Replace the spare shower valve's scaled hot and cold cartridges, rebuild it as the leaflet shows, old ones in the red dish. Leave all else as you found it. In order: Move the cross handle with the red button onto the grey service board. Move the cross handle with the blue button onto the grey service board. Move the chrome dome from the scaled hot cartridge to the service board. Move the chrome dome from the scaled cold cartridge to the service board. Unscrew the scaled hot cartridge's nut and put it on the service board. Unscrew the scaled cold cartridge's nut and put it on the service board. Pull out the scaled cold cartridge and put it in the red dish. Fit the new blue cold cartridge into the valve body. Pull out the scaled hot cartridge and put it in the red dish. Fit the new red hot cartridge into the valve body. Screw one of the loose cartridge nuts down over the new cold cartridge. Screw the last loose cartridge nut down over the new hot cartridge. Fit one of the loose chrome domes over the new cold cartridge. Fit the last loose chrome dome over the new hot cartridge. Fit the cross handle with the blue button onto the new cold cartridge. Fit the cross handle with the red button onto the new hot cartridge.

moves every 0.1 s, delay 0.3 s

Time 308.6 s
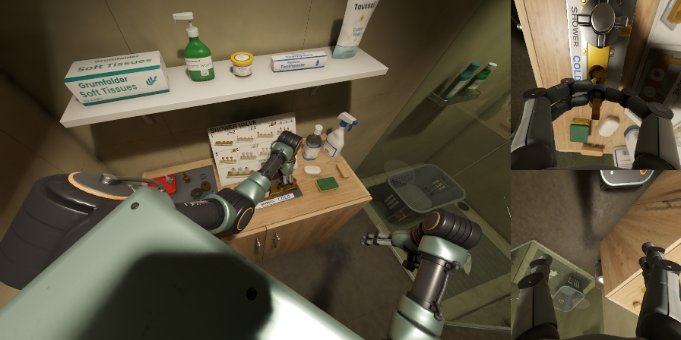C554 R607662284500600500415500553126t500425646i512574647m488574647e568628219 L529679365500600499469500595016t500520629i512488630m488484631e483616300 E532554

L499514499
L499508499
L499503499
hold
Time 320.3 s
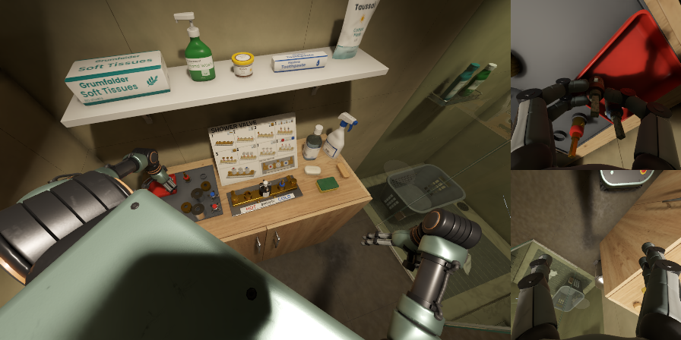C554 R608662285500600500415500553126t500425646i512574647m488574647e569628220 L392697365500600500416500554018t500518629i512483630m488484630e392597298 E532554

Lm500496500
Li500496501m500497500
Li500497501
hold
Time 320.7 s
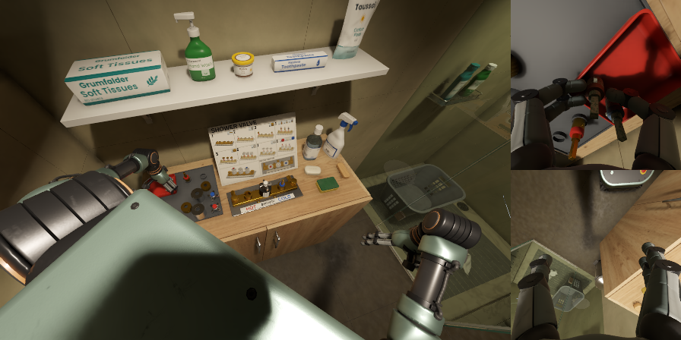C554 R608662284500600500415500553126t500425646i512574647m488574647e569628220 L392697365500600500416500554026t500523629i512479630m488479630e393597297 E532554

Li500498501
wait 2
L500489499
L500477499
L500468498i500501500
L501465499500499500500t500502501i500499500m500498500
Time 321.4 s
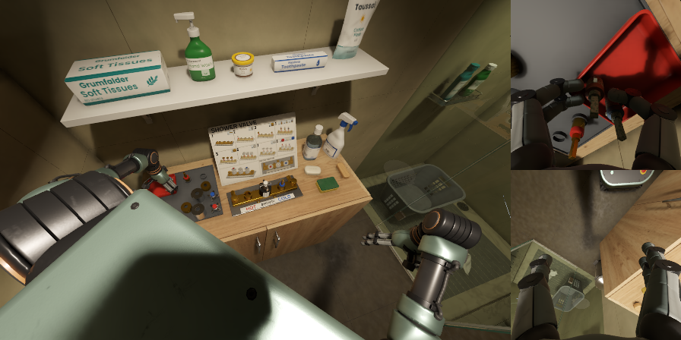C554 R608662284500600500415500553126t500425646i512574647m488574647e569628220 L392697365500600500416500554030t500524629i512476631m488477631e393597297 E532554

L505472502500493500500
L510482506500485499500
L513491508500472499500
L514496509500460500500
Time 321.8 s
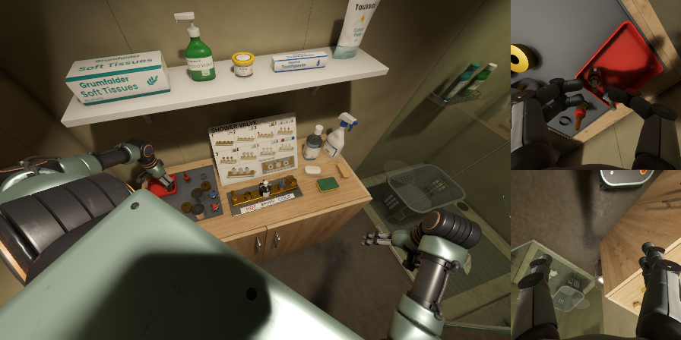C554 R608662285500600500415500553126t500425646i512574647m488574647e569628220 L392684366499600500415499553032t500525629i512476631m488476631e385583299 E532554

L512499508499456500500
L511499507500455500500
L511499506500454500500
L510499506500454500500
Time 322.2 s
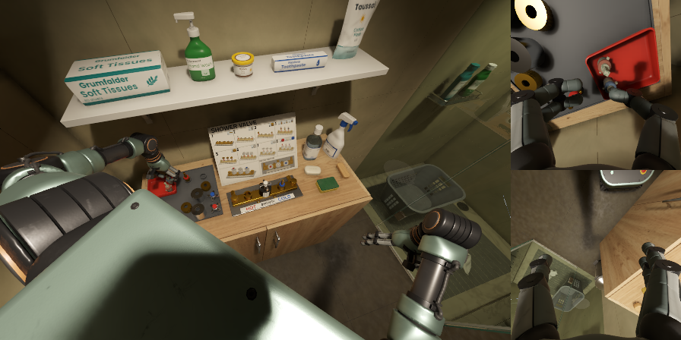C554 R608662284500600500415500553126t500425646i512574647m488574647e569628220 L397681369500600500400500510034t500526630i512475631m488475631e385582301 E532554

L510499507500454500500
L510500506500455500500
L510500506500454500500
L510499507501454501500
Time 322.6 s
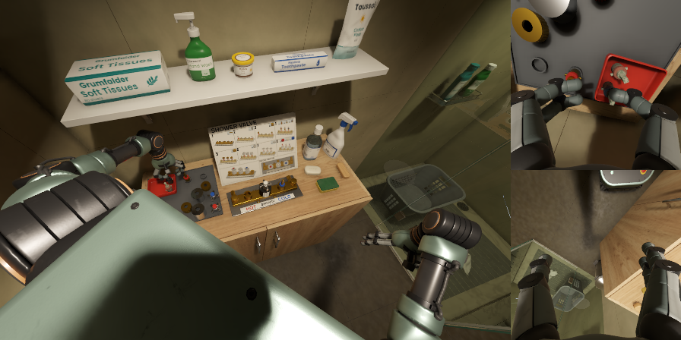C554 R608662284500600500415500553126t500425646i512574647m488574647e569628220 L402681373500600500417500445034t500526630i512475631m488475631e389589302 E532554

L511499507500454501500
L512499508500454500500
L514499508500457500500
L513499508500464500500
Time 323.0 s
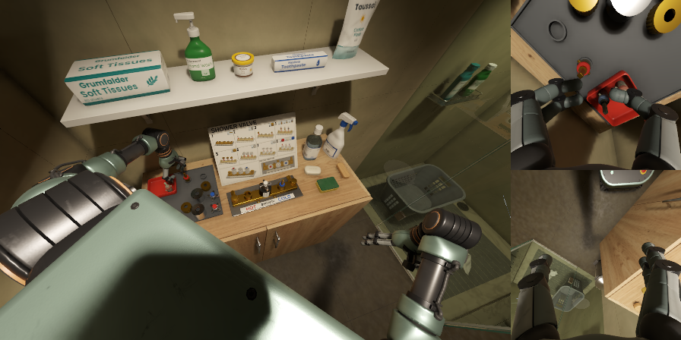C554 R608662284500600500415500553126t500425646i512574647m488574647e569628219 L406682376500600500470500405034t500526630i512475631m488475631e393594303 E532554

L508499505501478500500
L503499500501492500500
hold
hold
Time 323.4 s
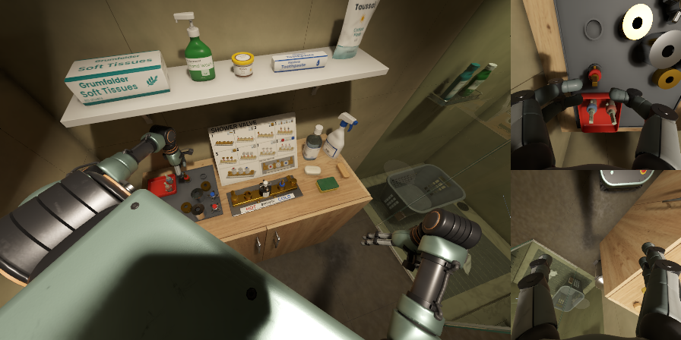C554 R608662284500600500415500553126t500425646i512574647m488574647e569628219 L411682380500600499527499404034t500526630i512475631m488475631e399598305 E532554

L498505499
L498513499500500500500
L499521499
L500525499
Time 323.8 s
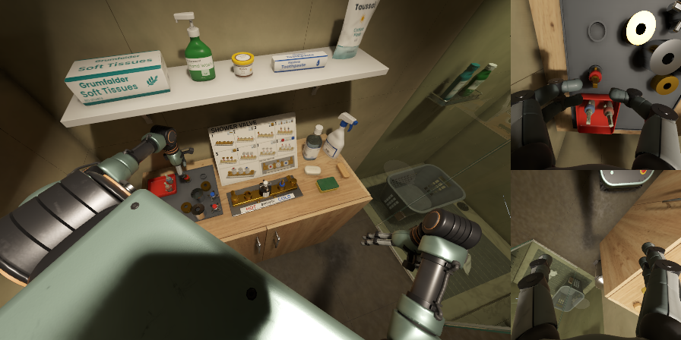C554 R608662284500600500415500553126t500425646i512574647m488574647e569628220 L411682380500600500529500404034t500526630i512475631m488475631e399599305 E532554

L501523498
L500518498
L500513499
L501509499
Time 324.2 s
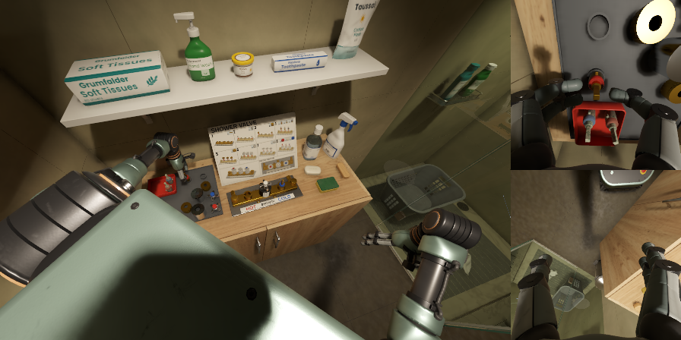C554 R608662284500600500415500553126t500425646i512574647m488574647e569628219 L411692380501600500530499405034t500526630i512475631m488475631e405604306 E532554

L500504499
L500501498
hold
Lt500495500i500505500m500504500
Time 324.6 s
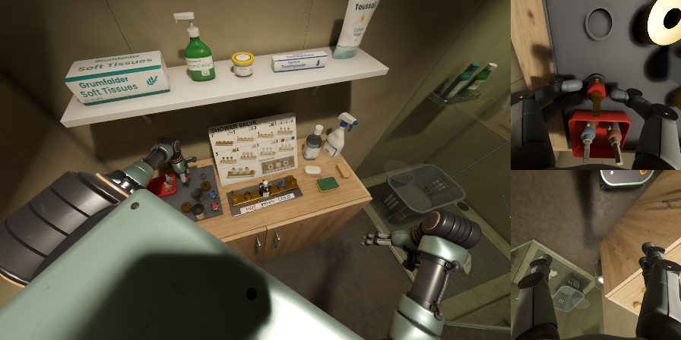C554 R608662284500600500415500553126t500425646i512574647m488574647e568628219 L411698380500600500530500404034t500526630i512475631m488475631e410607307 E532554

Lt500494500m500505500
Li500506500m500505500
Lt500497500i500506500m500505500
Li500506500m500505500
Lt500503499i500506499m500505500
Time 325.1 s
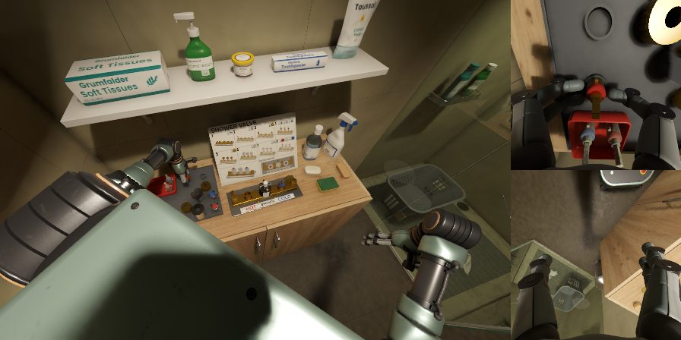C554 R608662284500600500415500553126t500425646i512574647m488574647e568628219 L411698380500600500530500404027t500523630i512478631m488478631e410607307 E532554

Li500506499m500505500
Li500501500m500505500
Lm500505500
Lt500496499i500501499m500501499
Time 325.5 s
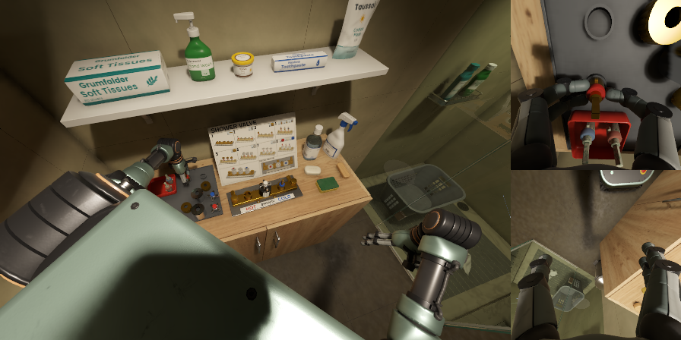C554 R608662284500600500415500553126t500425646i512574647m488574647e568628220 L411698380500600500530500404020t500521630i512485631m488484631e410607307 E532554

Lt500494498i500503498m500502498
Lt500492498i500505498m500503497
Lt500495498
Lt500496499
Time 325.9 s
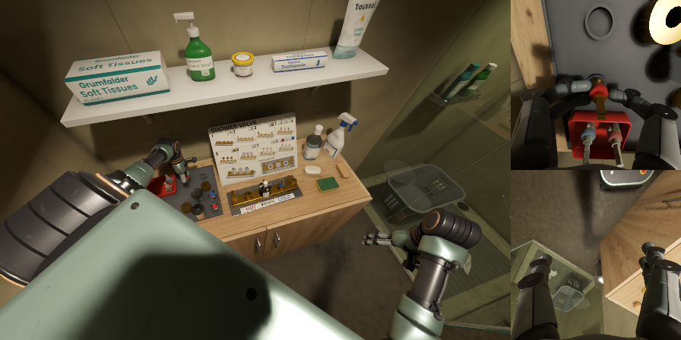C554 R608662284500600500415500553126t500425646i512574647m488574647e568628219 L411698380500600500530500404020t500523629i512486631m488487631e410607307 E532554

hold
hold
L500490498
L501481498
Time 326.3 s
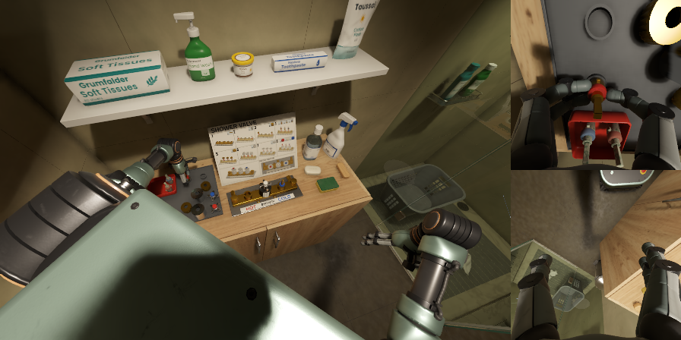C554 R608662284500600500415500553126t500425646i512574647m488574647e568628219 L411698380500600500530500404018t500521629i512486631m488486631e410607307 E532554

L505478497
L511480494
L523482488
L533483483t500495498i500505497m500505498
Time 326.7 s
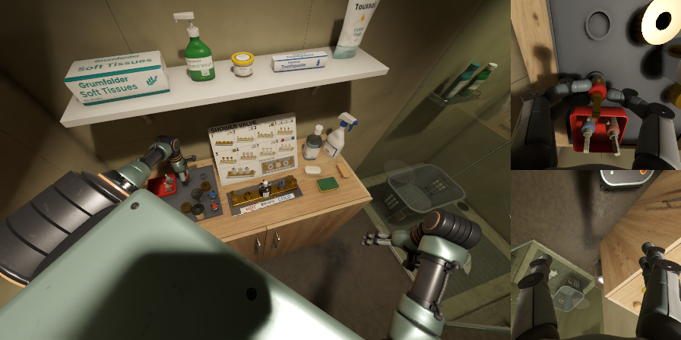C554 R608662284500600500415500553126t500425646i512574647m488574647e569628219 L412693380500600500530500404017t500521629i512487631m488486631e406605306 E532554

L541485479t500494498i500506497
L546485477m500506497
L548485477i500506496
L549485477t500494497
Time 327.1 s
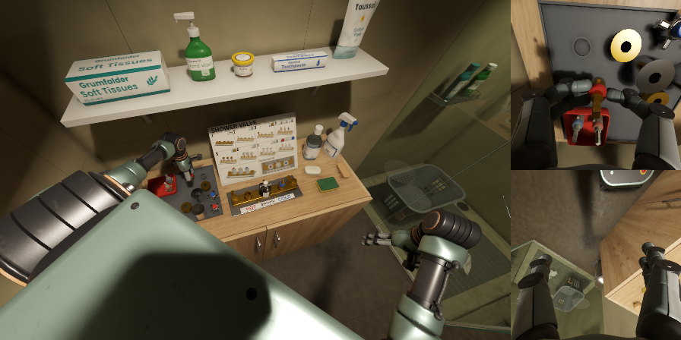C554 R608662284500600500415500553126t500425646i512574647m488574647e569628219 L425686374500600500530500404017t500521629i512487631m488486631e401604301 E532554

L547486476
L548486476
L548485477
L547485478
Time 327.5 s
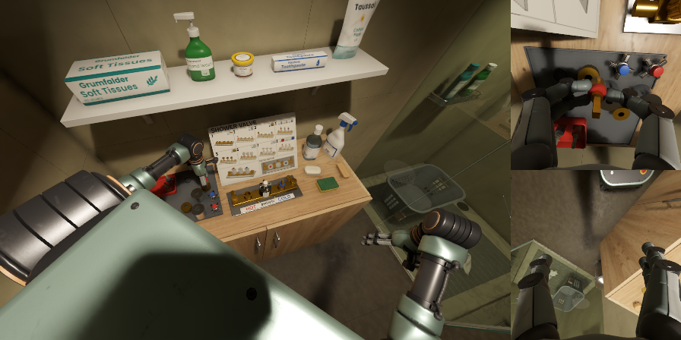C554 R608662284500600500415500553126t500425646i512574647m488574647e568628220 L443681366500600500530500404017t500521629i512487631m488486631e403608297 E532554

L543487481
L539490484500499500500
L537491488
L536493492
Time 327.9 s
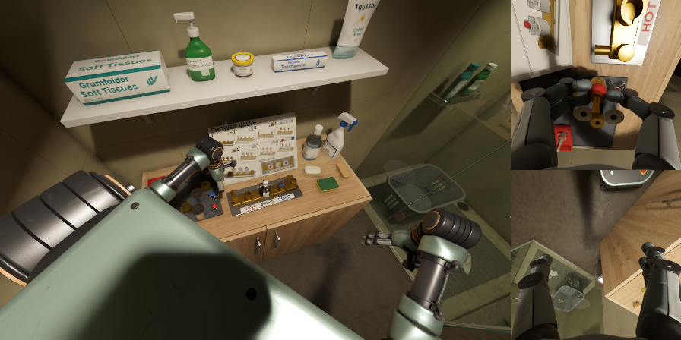C554 R608662284500600500415500553126t500425646i512574647m488574647e568628220 L463675356500600500530500404017t500521629i512487631m488486631e414618292 E532554

L534494497
L533495500
L528497502
L522498503
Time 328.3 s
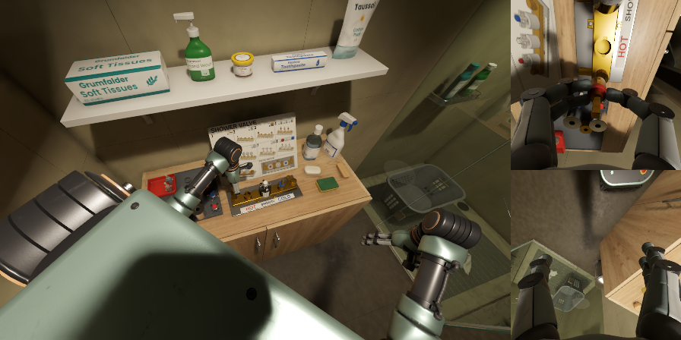C554 R608662284500600500415500553126t500425646i512574647m488574647e568628220 L480672352500600500530500405017t500521629i512487631m488486631e436627287 E532554

L512499502
L503499500500500500500
hold
hold
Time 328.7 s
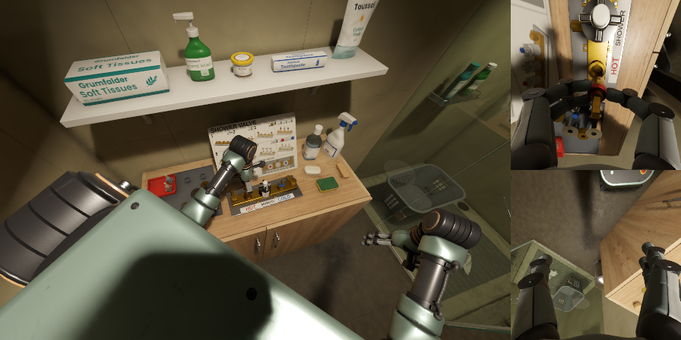C554 R607662284500600500415500553126t500425646i512574647m488574647e568628220 L489671354500600500530500405017t500521629i512487631m488486631e446628288 E532554

hold
hold
L499499500
hold
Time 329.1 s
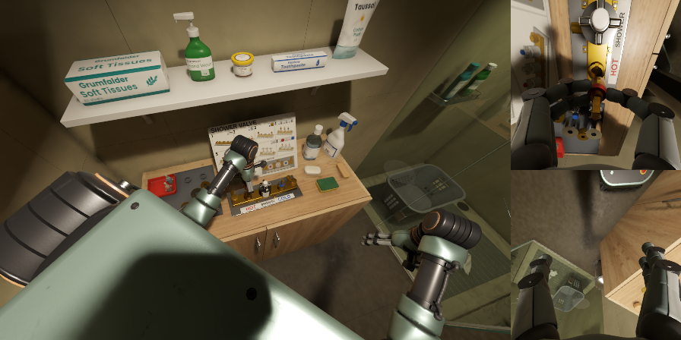C554 R608662284500600500415500553126t500425646i512574647m488574647e568628219 L490671354500600500530500405017t500521629i512487631m488486631e448628288 E532554

L499499500
hold
hold
hold
L499510499
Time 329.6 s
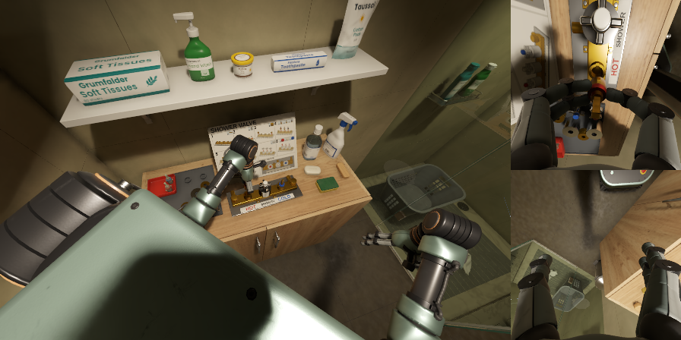C554 R608662284500600500415500553126t500425646i512574647m488574647e568628219 L489672354500600500530500405017t500521629i512487631m488486631e447628288 E532554

L499521499
L499528498500499500500
L499530499
L500526498500499500500
L500520498
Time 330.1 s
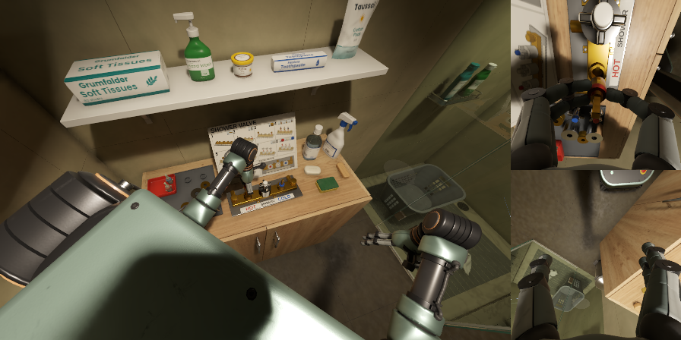C554 R607662284500600500415500553126t500425646i512574647m488574647e568628220 L489676354500600500530500405017t500521629i512487631m488486631e447629287 E532554

L500516499
L499515499
L500508499
Lm500505498
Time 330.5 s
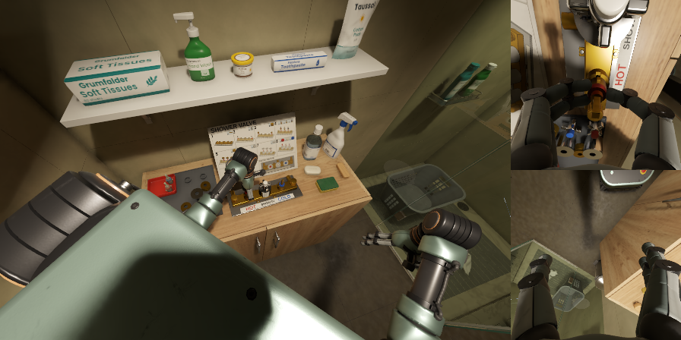C554 R607662284500600500415500553126t500425646i512574647m488574647e568628219 L489689354500600500532500405017t500521629i512487631m488486631e448629286 E532554

hold
hold
L499502499t500495499i500505498m500503499
Lt500498499i500502499m500501499
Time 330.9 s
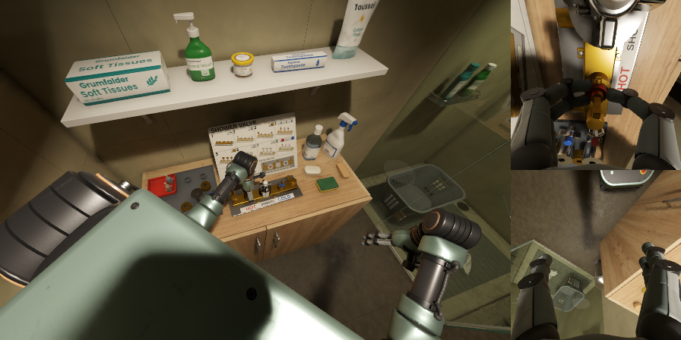C554 R608662285500600500415500553126t500425646i512574647m488574647e568628220 L489692354500600500532500405017t500521629i512487630m488486630e449629286 E532554

Lt500501500i500499500m500499500
Lt500502500i500498500m500498500
Lt500504500i500496500m500496500
Lt500505501i500495501m500495501
Li500491501m500492501
Lt500504502i500491502m500491502
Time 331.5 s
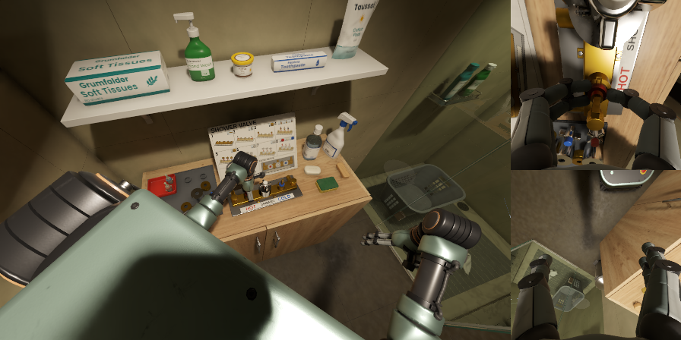C554 R608662285500600500415500553126t500425646i512574647m488574647e568628220 L489692354500600500532500405019t500522628i512486630m488485629e449629286 E532554

Lt500503502i500491501
Li500496500
Lt500503503i500501500m500501500
hold
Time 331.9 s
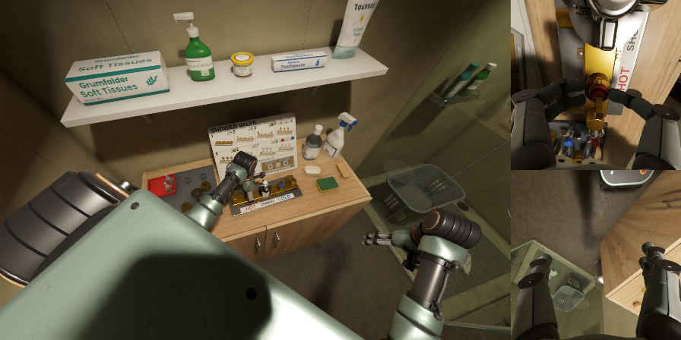C554 R608662285500600500415500553126t500425646i512574647m488574647e568628220 L489692354500600500532500405030t500525628i512478630m488478630e449629286 E532554

Lt500502503
Lt500502503
hold
L499500499
L499494499
L499486498t500502503
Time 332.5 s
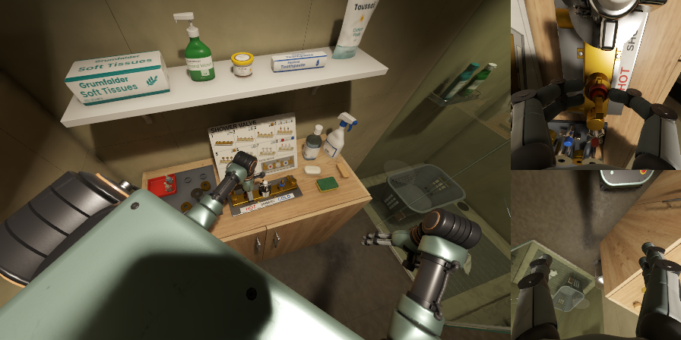C554 R608662285500600500415500553126t500425646i512574647m488574647e568628220 L489692354500600500532500405030t500525629i512478631m488477631e449629286 E532554

L499475499t500499500
L499467499t500496499
L500464499t500496498
L500467499
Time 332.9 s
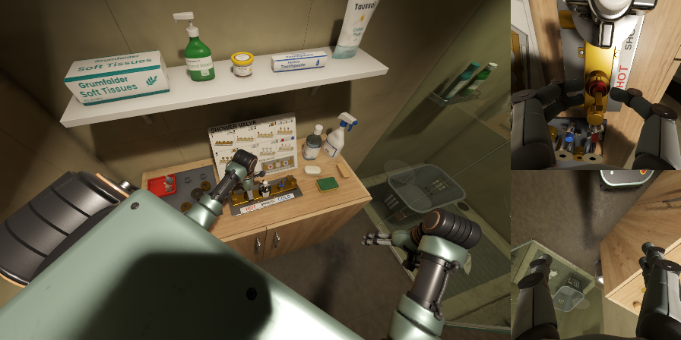C554 R608662284500600500415500553126t500425646i512574647m488574647e568628219 L489688354500600500532500405032t500527632i512478631m488477631e448629285 E532554

L500473499
L499481499
L499490499
hold
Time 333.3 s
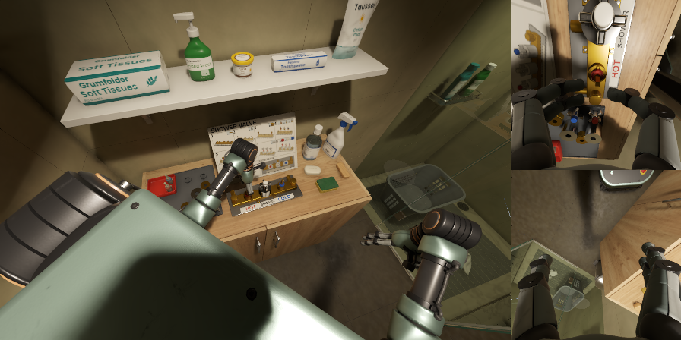C554 R608662284500600500415500553126t500425646i512574647m488574647e568628220 L489674354500600500532500405028t500523630i512478631m488477631e447629287 E532554

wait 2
Lt500502502i500498502m500499502
Lt500512510i500488511m500488511
Lt500529517i500469517m500469517
Lt500542513i500461513m500461513
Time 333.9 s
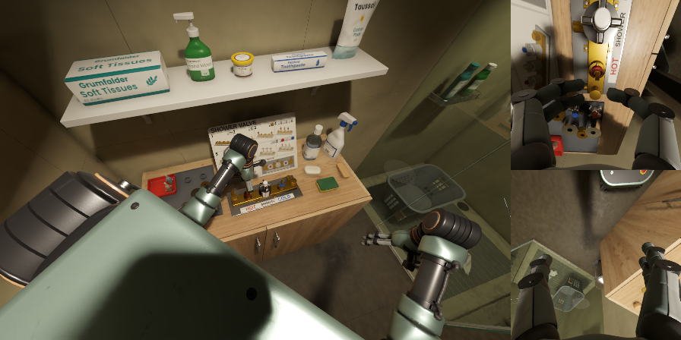C554 R608662284500600500415500553126t500425646i512574647m488574647e568628220 L489670354500600500532500405028t500523630i512478631m488477631e447628288 E532554

Lt500538505i500467505m500467505
hold
Lt500510498i500488498m500488498
Li500493499
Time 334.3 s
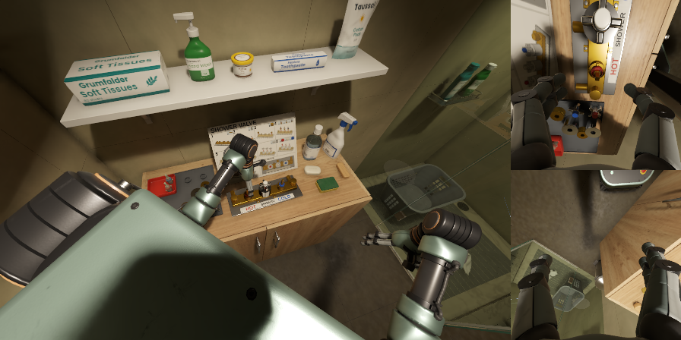C554 R608662284500600500415500553126t500425646i512574647m488574647e568628220 L489670354500600500532500405109t500565647i512438648m488438648e447628288 E532554

hold
L496498498t500489500i500510500m500509500
L491496496t500486500i500512500m500512500
L482499493i500511500m500511500
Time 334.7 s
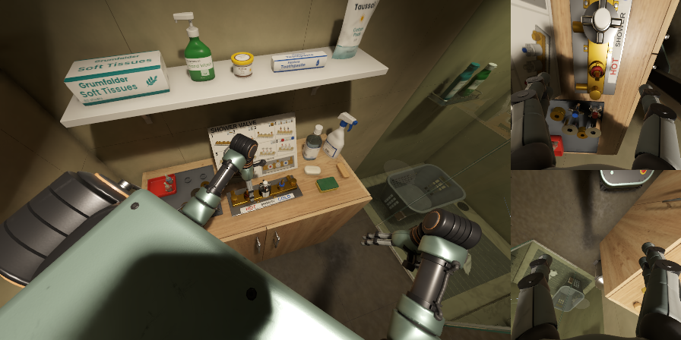C554 R608662284500600500415500553126t500425646i512574647m488574647e568628220 L489670354500600500532500405126t500574645i512426647m488427647e447628288 E532554

L472506490t500493499i500510499m500510499
L462512489t500495500i500511500m500511500
L454514488t500495500i500511500m500511500
L448513488t500494500i500512500m500512500
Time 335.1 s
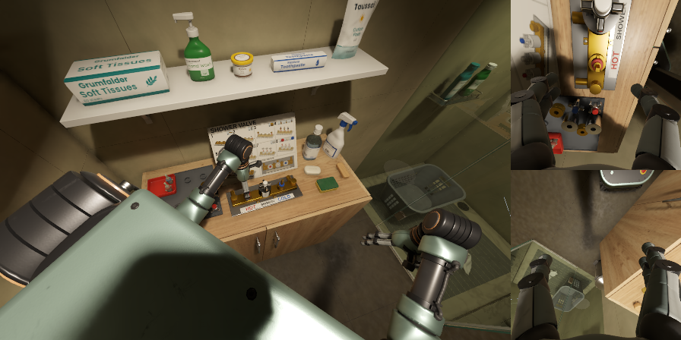C554 R607662284500600500415500553126t500425646i512574647m488574647e568628219 L484670352500600500532500405104t500561646i512439647m488439647e442628288 E532554

L446511490500501500500t500493500i500511500m500511500
L447510491t500492500i500511500m500512500
L447510491t500492500i500510500m500505500
L447510490500501500500t500491500i500505500m500505500
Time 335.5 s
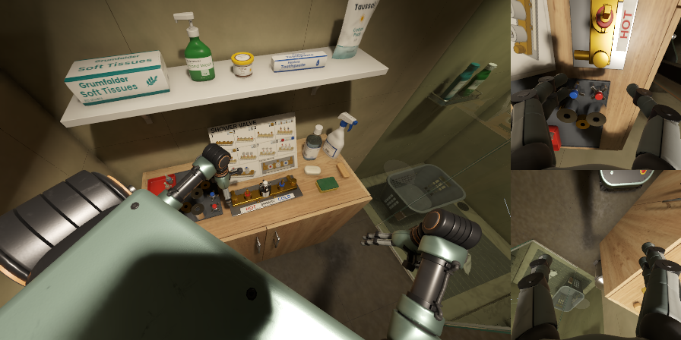C554 R608662284500600500415500553126t500425646i512574647m488574647e568628220 L464676347500600500532500405083t500554646i512453647m488454647e418622285 E532554

L446510490t500491500i500504500m500504500
L448509491t500491500
L452508492t500499500i500504500m500503500
L460507493t500495499i500506499m500506499
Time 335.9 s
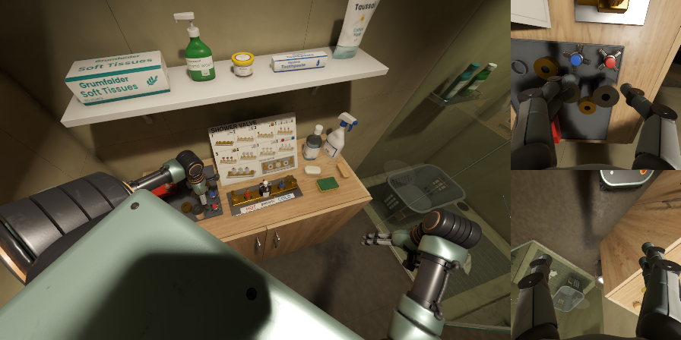C554 R608662285500600500415500553126t500425646i512574647m488574647e569628220 L441681344499600500530500405064t500544646i512463647m488462647e393603287 E532554

L471505495t500498500i500501500m500501500
L482502496500501500500t500493499i500502499m500503499
Lt500499500i500497500m500498500
L498499499500500500500
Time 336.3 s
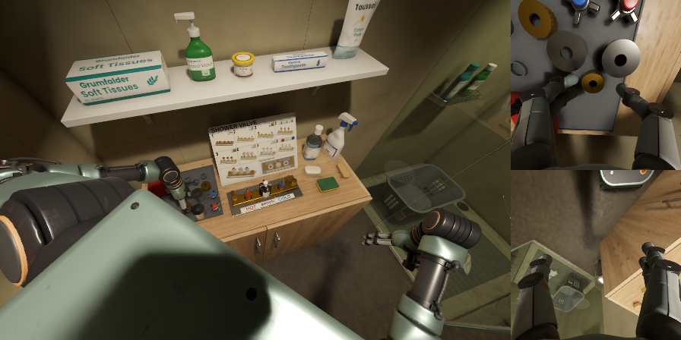C554 R608662285500600500415500553126t500425646i512574647m488574647e569628220 L422685341500600500530500405053t500537645i512468646m488467646e381578294 E532554

hold
hold
L501498498
L501500498
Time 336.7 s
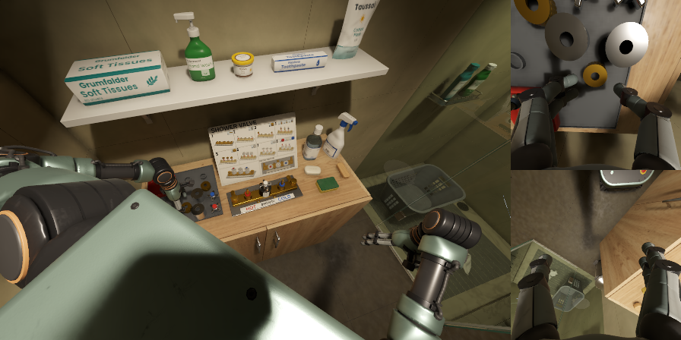C554 R608662285500600500415500553126t500425646i512574647m488574647e569628220 L418685341500600500529500404052t500535645i512466646m488466646e380572298 E532554

L500508499
L499516499
L500522498
L500524498
L501520499
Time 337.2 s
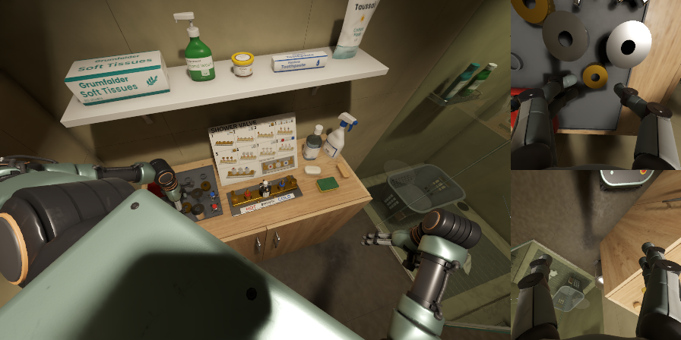C554 R608662284500600500415500553126t500425646i512574647m488574647e568628220 L418688340500600500529500404053t500535645i512465646m488465646e380576294 E532554

L501513499
L500506499
hold
L500499499
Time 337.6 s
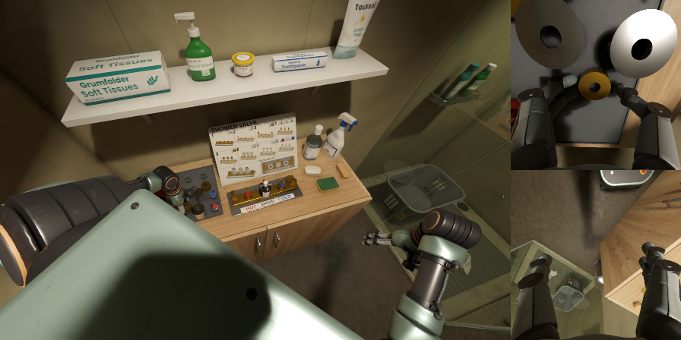C554 R608662285500600500415500553126t500425646i512574647m488574647e569628220 L419697341500600500529500404053t500535645i512465646m488465646e385593285 E532554

Lt500496500i500504500m500504500
Lt500493500i500507500m500506500
Li500504500m500504500
Lt500498500i500502500m500502500
Lm500505500
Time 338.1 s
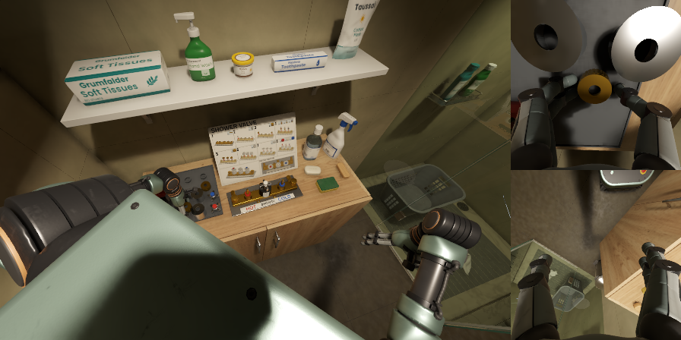C554 R608662285500600500415500553126t500425646i512574647m488574647e569628220 L419699340500600500529500404052t500535645i512466646m488466646e386595284 E532554

Lt500501500
Lt500498500i500502500m500501500
Lt500488497i500508498m500506498
Lt500480495i500514497m500512497
Lt500478493i500516496m500516496
Li500516496
Lt500479493i500518496m500517496
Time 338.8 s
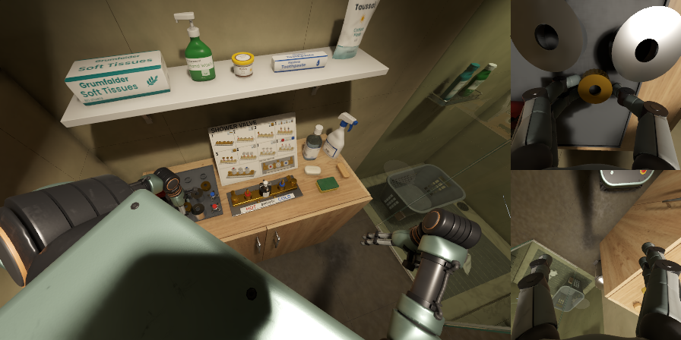C554 R608662285500600500415500553126t500425646i512574647m488574647e569628220 L419699340500600500529500404042t500530645i512471646m488471646e386595283 E532554

hold
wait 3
L501498499
hold
hold
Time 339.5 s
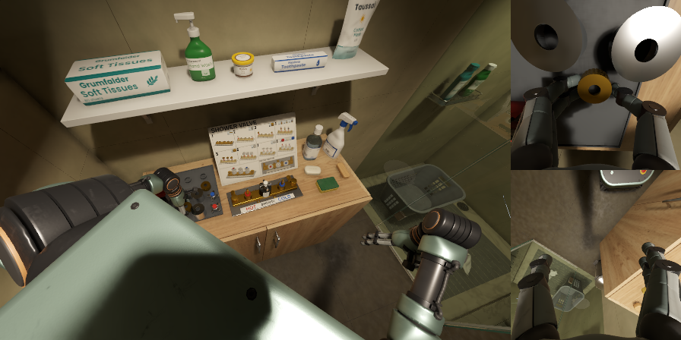C554 R608662285500600500415500553126t500425646i512574647m488574647e569628220 L419699340500600500529500404039t500528645i512471646m488472646e386595284 E532554

hold
L500489498
L500480498
L503474499
L506472500
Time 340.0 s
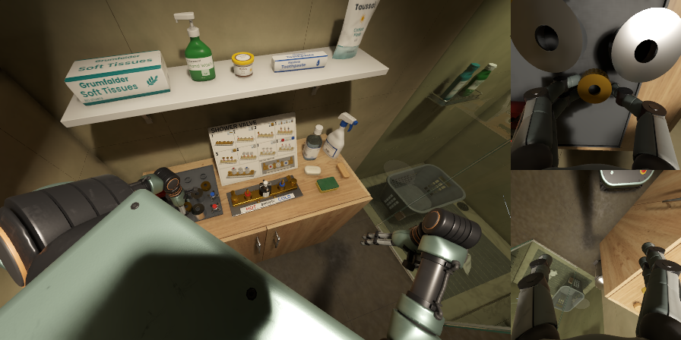C554 R608662285500600500415500553126t500425646i512574647m488574647e569628220 L419699340500600500529500404039t500528645i512471647m488472647e386595283 E532554

L512473500
L519476501
L526481502500498500500
L533483504500495500500
